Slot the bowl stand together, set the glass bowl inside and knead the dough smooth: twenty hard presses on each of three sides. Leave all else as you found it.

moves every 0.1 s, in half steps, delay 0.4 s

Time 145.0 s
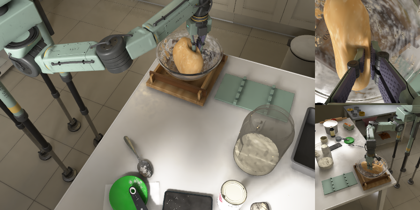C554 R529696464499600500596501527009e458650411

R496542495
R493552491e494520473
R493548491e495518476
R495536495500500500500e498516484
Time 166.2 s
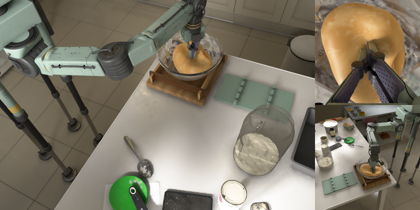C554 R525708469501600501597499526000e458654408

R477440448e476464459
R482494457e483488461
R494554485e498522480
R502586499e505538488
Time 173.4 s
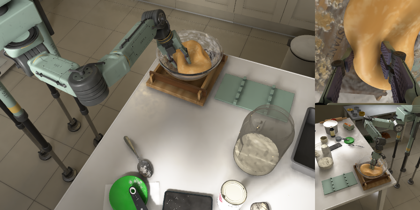C554 R513709460541591504591459510047e442649380

R493524498500500508490
R493524498500500508490
R493524498498502509490
R493524498498502509490
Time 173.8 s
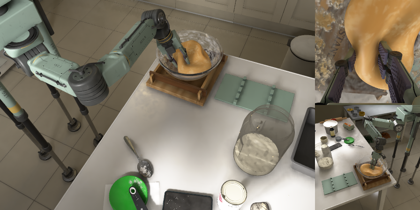C554 R513709460541591504591459510039e442649380

R493524498498500509490
R493524498498500509490
R495524497498500509490
R499522498500500508490
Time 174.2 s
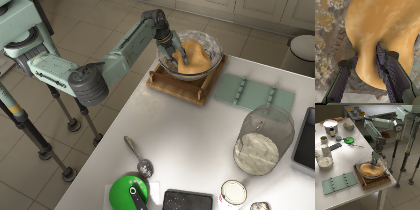C554 R513709460541591504591459509032e441649380

R506518498501502510490e507500509
R506502498499502513490
R502480499498500515490
R498456499498500521490
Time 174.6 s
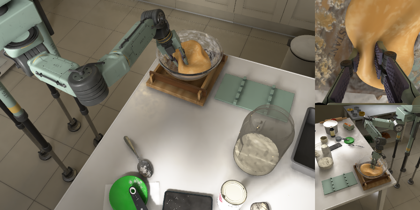C554 R513709460541591504591459510026e441649380

R491432498497500526490
R485406500496500530490e511454538
R483388499497500534491
R484390501497500532500
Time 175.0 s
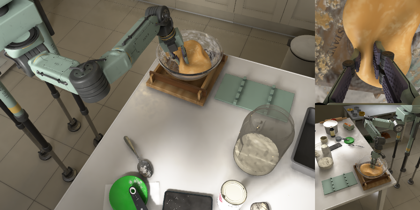C554 R514706460534594504593465510020e442648382

R484406502497500528500
R490436501499500517500
hold
hold
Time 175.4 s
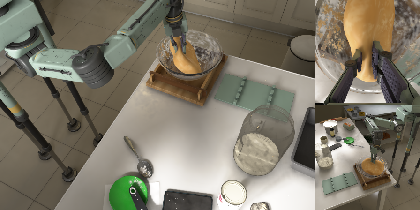C554 R511687460510599501599490510016e445641390

hold
hold
R498520501e500508492
R500548500e503520487
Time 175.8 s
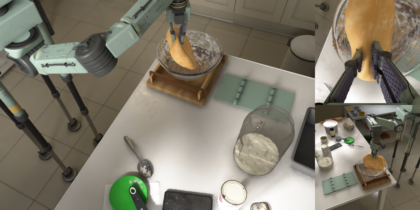C554 R509677460499600500599501510015e448637397

R511562501499500498490e506528490
R521558502e511528501
R541542505e520526519
R564530507501500498493e527522536
